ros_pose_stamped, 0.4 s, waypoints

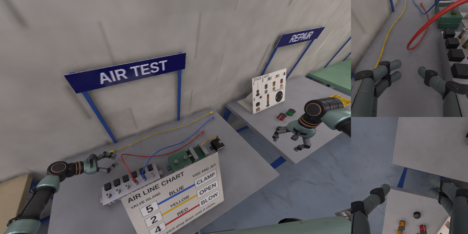R 413 -585 243, 0 -8 -100, 80 59 -5, 69, tips 0 -44 146, 12 42 147, -12 42 147. L 482 307 92, 41 -72 -56, -89 -43 -10, 28, tips 0 23 146, 12 -22 147, -12 -22 147. Base. Camera 132 -9 783, 69 -7 -72, -10 -99 0
right_pose: {position: {x: 0.4134, y: -0.5854, z: 0.2431}, orientation: {x: 0.450, y: 0.892, z: -0.038, w: 0.018}}
right_gripper: {position: 0.0687}
right_thumb: {thumb_x: 0.0000, thumb_y: -0.0437, thumb_z: 0.1459}
right_index: {index_x: 0.0115, index_y: 0.0421, index_z: 0.1468}
right_middle: {middle_x: -0.0115, middle_y: 0.0421, middle_z: 0.1468}
left_pose: {position: {x: 0.4821, y: 0.3067, z: 0.0922}, orientation: {x: 0.736, y: -0.489, z: 0.419, w: 0.208}}
left_gripper: {position: 0.0284}
left_thumb: {thumb_x: 0.0000, thumb_y: 0.0235, thumb_z: 0.1459}
left_index: {index_x: 0.0115, index_y: -0.0222, index_z: 0.1466}
left_middle: {middle_x: -0.0115, middle_y: -0.0218, middle_z: 0.1468}
base: {forward: 0.0000, left: 0.0000, turn_left: 0.000}

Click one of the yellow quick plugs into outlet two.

right_pose: {position: {x: 0.4139, y: -0.5853, z: 0.2049}, orientation: {x: 0.450, y: 0.892, z: -0.038, w: 0.017}}
right_gripper: {position: 0.0688}
right_thumb: {thumb_x: 0.0000, thumb_y: -0.0434, thumb_z: 0.1459}
right_index: {index_x: 0.0115, index_y: 0.0425, index_z: 0.1468}
right_middle: {middle_x: -0.0115, middle_y: 0.0425, middle_z: 0.1468}
left_pose: {position: {x: 0.4822, y: 0.3062, z: 0.0549}, orientation: {x: 0.736, y: -0.489, z: 0.418, w: 0.208}}
left_gripper: {position: 0.0286}
left_thumb: {thumb_x: 0.0000, thumb_y: 0.0239, thumb_z: 0.1459}
left_index: {index_x: 0.0115, index_y: -0.0224, index_z: 0.1466}
left_middle: {middle_x: -0.0115, middle_y: -0.0215, middle_z: 0.1468}
base: {forward: 0.0000, left: 0.0001, turn_left: 0.000}
